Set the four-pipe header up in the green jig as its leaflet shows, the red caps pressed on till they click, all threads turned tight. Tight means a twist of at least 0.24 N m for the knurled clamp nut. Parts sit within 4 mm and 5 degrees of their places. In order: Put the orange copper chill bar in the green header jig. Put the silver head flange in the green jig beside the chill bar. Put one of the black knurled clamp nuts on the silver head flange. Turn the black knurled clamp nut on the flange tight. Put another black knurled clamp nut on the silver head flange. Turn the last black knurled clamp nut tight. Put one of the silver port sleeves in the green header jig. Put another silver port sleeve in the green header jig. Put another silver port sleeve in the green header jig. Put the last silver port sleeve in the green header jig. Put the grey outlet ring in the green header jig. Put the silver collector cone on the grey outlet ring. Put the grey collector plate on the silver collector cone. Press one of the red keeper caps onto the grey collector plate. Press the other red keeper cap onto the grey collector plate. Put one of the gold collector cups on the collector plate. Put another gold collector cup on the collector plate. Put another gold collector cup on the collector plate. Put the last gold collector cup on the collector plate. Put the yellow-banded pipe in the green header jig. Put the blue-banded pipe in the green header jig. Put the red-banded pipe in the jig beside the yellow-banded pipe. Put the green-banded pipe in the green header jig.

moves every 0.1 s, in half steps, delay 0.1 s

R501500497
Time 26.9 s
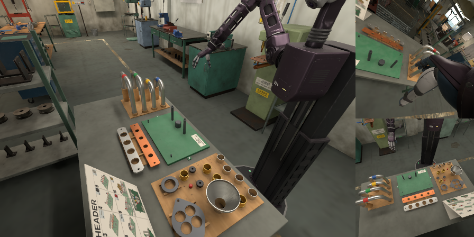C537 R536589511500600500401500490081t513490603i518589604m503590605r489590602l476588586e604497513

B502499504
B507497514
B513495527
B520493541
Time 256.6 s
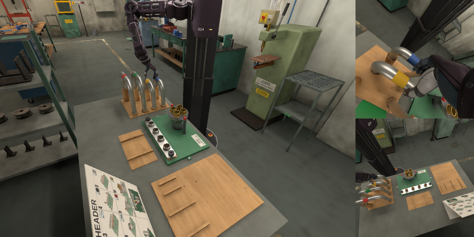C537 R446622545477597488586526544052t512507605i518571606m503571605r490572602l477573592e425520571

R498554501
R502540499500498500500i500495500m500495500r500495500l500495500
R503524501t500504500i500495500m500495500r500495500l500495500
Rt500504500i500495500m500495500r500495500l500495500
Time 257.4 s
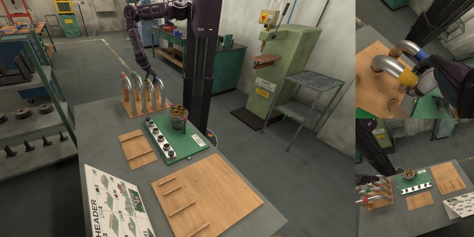C537 R445632545477597487585526545037t512511605i518560606m503560605r490561602l477561592e425524563

Ri500494500m500495500r500495500l500495500
Ri500494500m500495500r500494500l500495500
Ri500494500m500495500r500495500l500495500
Rt500503500i500498500m500499500r500493500l500495500
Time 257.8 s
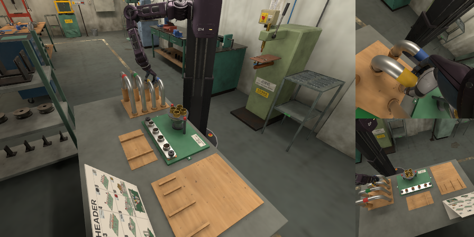C537 R445632545477597487585526545032t512510605i518554606m503554606r490555603l477554592e425524563

Rt501513498i500496498m500499499r500499499
R502494499t502523496i499492497m500498498r500498499
R502466499t502528494i499489496m500495498r500496498
R504436495500502500500t502525494i499487495m500493497r500496498e498466549
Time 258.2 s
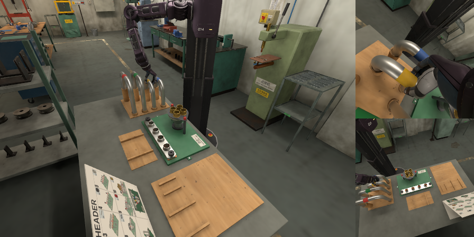C537 R445632545477597487585526545030t513513604i518554606m503555605r490555603l477550592e425523565

R514422477500512500500t501525494i500484495m500490497r500495498l500498500e499466548
R523424455501522502500e500478526
R531442429500528500500m501491497r500497499l500498500
R532460411500530500500
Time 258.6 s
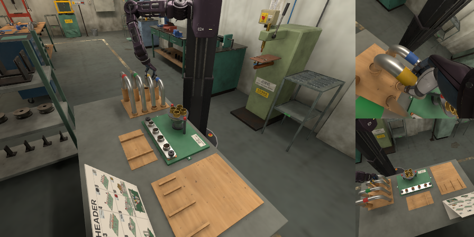C537 R448618539476596490589526537029t514513605i519554606m503554606r489554602l477549592e425518571

R535478402500532500500
R536486399500534500500
R537492401500534500500
R538494403500532500500
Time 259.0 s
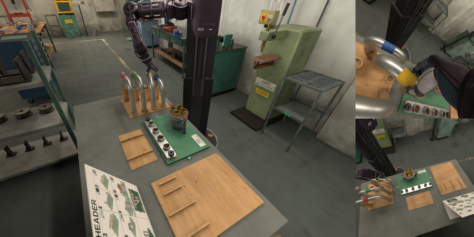C537 R454614521475597496595526517029t514513605i519554606m504554606r489554602l477548592e425522560

R538492403500532500500t499525494r501497499
R537490401498532501500
R537490401498532501500
R537490401498532501500
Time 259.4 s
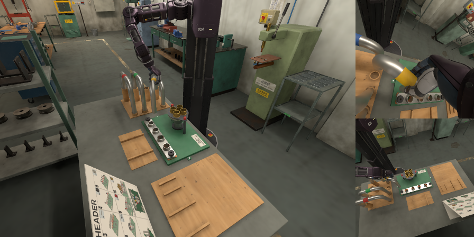C537 R460613502474597502597526496029t513513605i519554606m504554606r490554602l477548592e427527547

R536490404500532500500
R536492404500532500500e527514426
R538496403498534501500e532512423
R538498403498532501500
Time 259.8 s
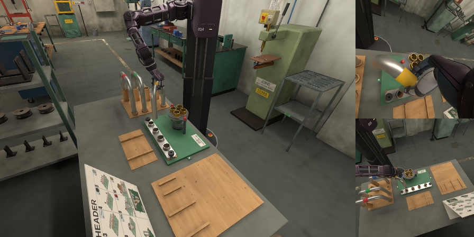C537 R467612483476597508593526475029t513513605i519554606m504554606r490554602l477548592e432530532

R536502404498532501500
R534506405498532501500
R534510405498532501500
R534514408498530501500
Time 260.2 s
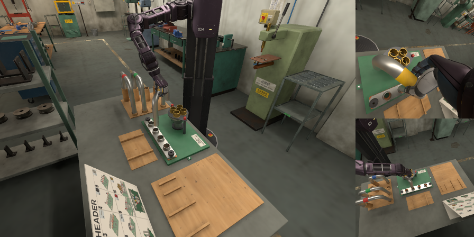C537 R474614464478597513586526455029t513513605i519554606m504554606r490554602l477548592e441534518

R533516413498530501500
R528516425498526501500e557520445
R518508453498518501500e539510461
R508502483
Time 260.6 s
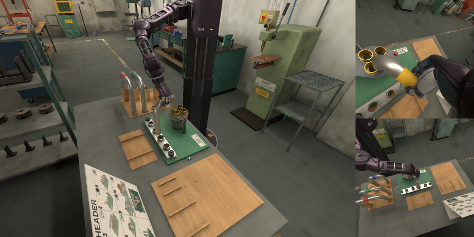C537 R479618448481597517576526440029t513513605i519554606m504554606r490554602l477548592e452538508

hold
hold
hold
hold
